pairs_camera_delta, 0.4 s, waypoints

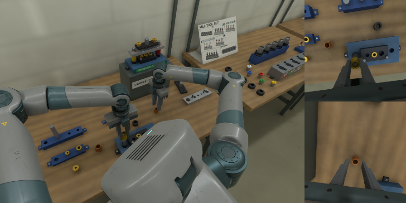R 26 27 1096, -5 69 72, 52 64 -57, 41. L -133 156 862, -5 69 72, 85 -35 39, 27. Base. Camera 862, 5 -69 -72

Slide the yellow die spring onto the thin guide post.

R: position x=+0 y=-1 z=+0 rotation rx=+0.3 ry=+0.1 rz=+0.0 | L: position x=-2 y=+33 z=+35 rotation rx=+0.2 ry=+0.3 rz=-0.5 grip=-27 | base forward=+0 left=+0 turn_left=+0.0
